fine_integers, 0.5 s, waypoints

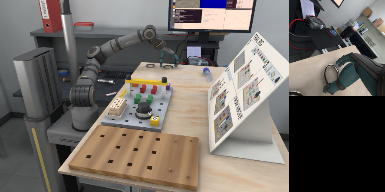R 418 344 16, 1 1 -100, 94 35 1, 68, tips 13 -1 104, 17 80 105, 4 79 105. Base. Camera 578 -894 438, -21 87 -44, 97 23 -1
41816,34423,1580,17967,25757,199,6808,1250,-118,10426,1746,7969,10546,372,7930,10479,0,0,0

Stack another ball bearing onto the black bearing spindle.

41756,34429,1139,17883,25830,230,5714,1251,491,10427,1746,7569,10546,374,7349,10570,-1,42,-1
